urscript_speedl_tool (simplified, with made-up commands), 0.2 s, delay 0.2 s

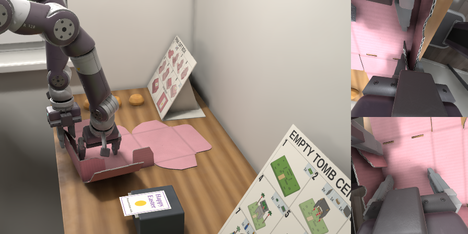R -226 803 1300, -18 90 39, 91 0 42, 94. L -328 790 1343, 1 100 0, -91 1 -41, 22. Base. Camera 1673, 1 46 89, 100 -1 0

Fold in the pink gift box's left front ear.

right: speedl(in_tool([0.000, -0.002, -0.001, 0.00, 0.00, 0.00]), a=5)
right: rq_move(0)
left: speedl(in_tool([0.000, -0.001, -0.105, 0.02, 0.00, 0.00]), a=5)
left: rq_move(184)
set_base([0.000, 0.000, 0.00])
